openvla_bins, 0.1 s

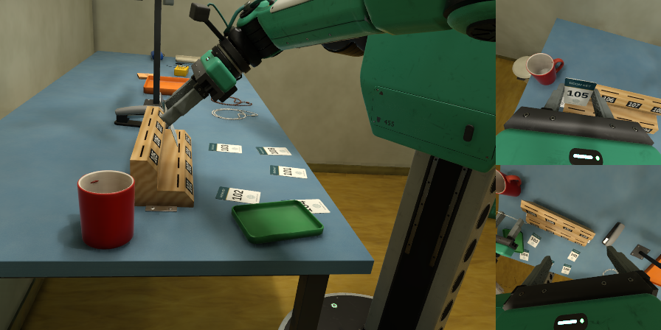R -196 -346 814, -10 92 39, -68 -35 65, 110. L -133 -92 675, -77 63 12, -20 -42 89, 53. Camera 365, 11 -92 -39

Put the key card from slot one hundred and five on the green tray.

128 128 128 128 128 128 255 138 133 127 132 133 115 116
